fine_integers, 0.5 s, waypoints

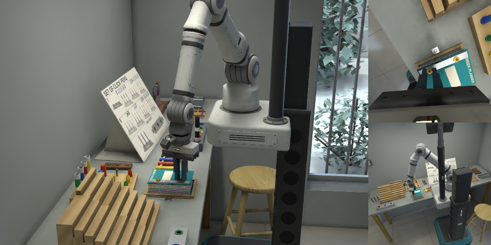R 221 430 848, 0 0 -100, 96 -28 0, 13. Base. Camera -53 1874 1531, 17 -93 -32, -98 -18 0
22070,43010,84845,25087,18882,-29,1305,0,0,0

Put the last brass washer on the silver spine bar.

22078,43073,84596,25086,18879,-36,2405,6,0,0
